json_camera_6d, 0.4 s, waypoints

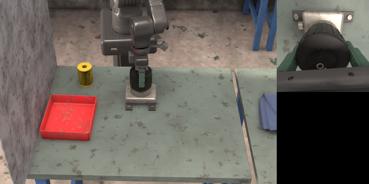R 10 -59 1775, 1 76 65, 7 65 -76, 82. Camera 1221, -1 -76 -65
{"arm": {"position": [0.010, -0.059, 1.775], "rotation": [0.998, -0.049, 0.049, 0.069, 0.650, -0.756], "gripper": 0.082}}

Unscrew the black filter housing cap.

{"arm": {"position": [0.010, -0.062, 1.773], "rotation": [0.512, -0.563, 0.649, 0.859, 0.329, -0.392], "gripper": 0.073}}
